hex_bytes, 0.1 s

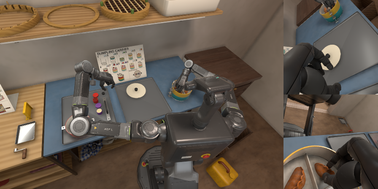R 368 895 771, -5 99 -9, -47 -10 -88, 3, tips 15 34 124, 16 60 126, 6 43 71, -9 41 63, -21 39 57. L -181 714 617, 0 100 0, -90 0 -43, 18, tips 15 -23 124, 15 -70 125, 6 -44 74, -10 -40 66, -22 -40 59. Base. Camera 985, 4 78 63, 100 -5 0

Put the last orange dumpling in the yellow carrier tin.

800800800800800800FDC8007F380D80080D80D800800800800800800800800800800800800800800800CF8800800800800800800800800800800800800800800800800800800
